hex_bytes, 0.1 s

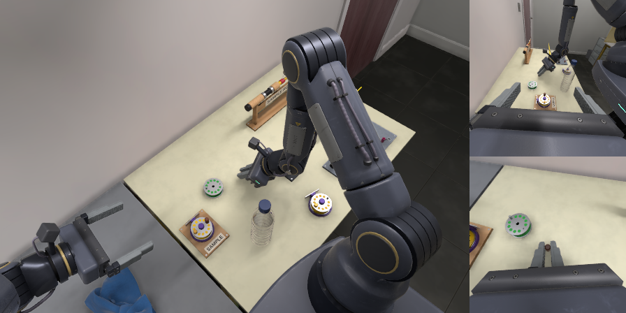R 6 842 518, -60 75 27, 40 0 91, 11. L -228 605 246, 70 35 62, 67 -2 -74, 110. Base. Camera 882, -2 82 57, 100 2 0

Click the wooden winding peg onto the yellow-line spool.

78D7BC73B83F8077C7FFF800800800800800800000800800800
